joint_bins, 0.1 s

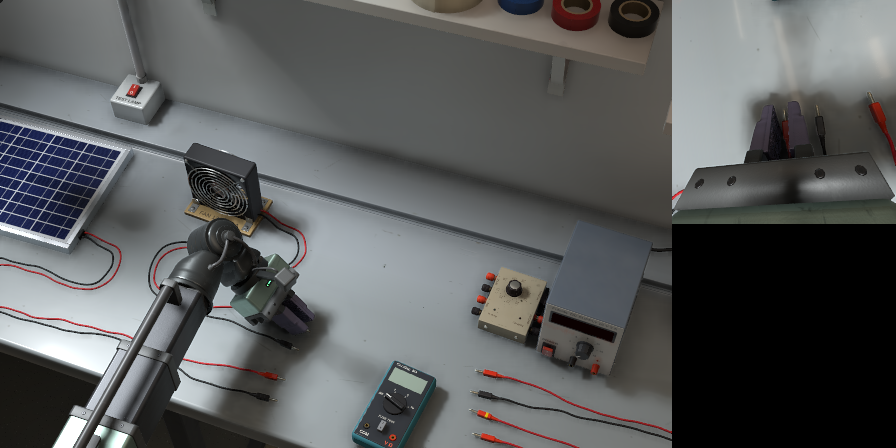R joints 0 93 93 -47 -95 -86, 622 -129 24, -8 -73 -68, -99 11 0, 13. Torso joints 538. Base. Camera -148 -539 1367, 57 25 -79, 35 -94 -4

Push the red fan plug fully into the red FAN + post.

128 128 128 128 128 128 0 128 128 128 128
